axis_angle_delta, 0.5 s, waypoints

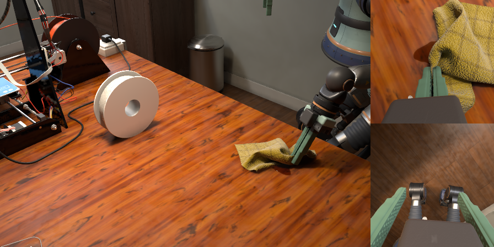R 408 51 979, 0 0 -100, 0 -100 0, 80. L 407 689 781, 43 19 -88, 39 -92 -1, 2. Camera 641 1621 1475, 4 -85 -53, -100 -3 -4

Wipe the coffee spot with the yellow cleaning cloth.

right position: 0.0 0.0 0.0
left position: -3.2 5.2 -0.1; rotation: -0.16 0.77 0.62 0.8; gripper: 0.0
